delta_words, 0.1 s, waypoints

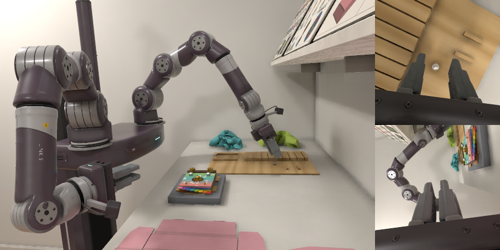R -141 209 658, 59 -2 81, 1 100 1, 12. L 312 303 1084, 42 91 3, 7 0 -100, 39. Base. Camera 356, -1 16 99, 100 6 0

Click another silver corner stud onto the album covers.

R left 1 tipaway 0 L down 8 ccw 8 close 12 B500500500
